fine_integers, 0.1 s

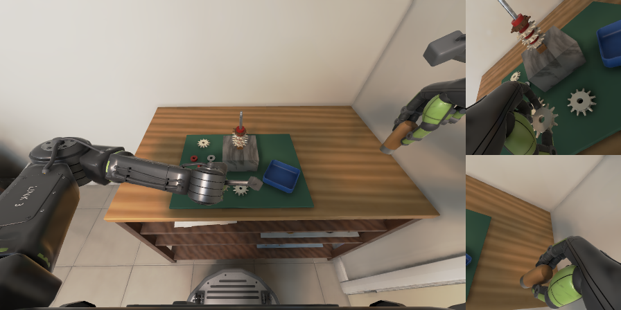R 369 -360 1110, 0 1 -100, 91 -41 0, 20, tips 14 28 124, 23 65 126, 6 61 124, -10 43 56, -22 42 51. L 393 36 859, 3 0 -100, -100 0 -3, 25, tips 16 -20 107, 16 -74 107, 6 -45 63, -10 -43 56, -22 -42 51. Base. Head 0 49. Camera 100 -2 1349, 66 0 -75, 0 -100 0
36935,-35966,111009,-26292,-17089,-143,1952,1393,2833,12437,2328,6499,12577,586,6069,12382,-977,4324,5571,-2232,4198,5055,39321,3577,85913,-22048,22006,-334,2451,1631,-2013,10670,1649,-7413,10738,614,-4514,6265,-1042,-4342,5551,-2213,-4204,5077,0,0,0,-16,8486

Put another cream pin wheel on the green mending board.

36961,-35973,111002,-26290,-17088,-149,428,1678,5027,11743,2132,4827,11972,607,5339,12065,-985,4337,5561,-2208,4199,5045,39213,3652,82667,-22010,22033,-319,953,1654,-2543,10554,1730,-6845,10569,616,-4467,6318,-1064,-4375,5528,-2174,-4199,5076,-2,-9,-2,-3,8474
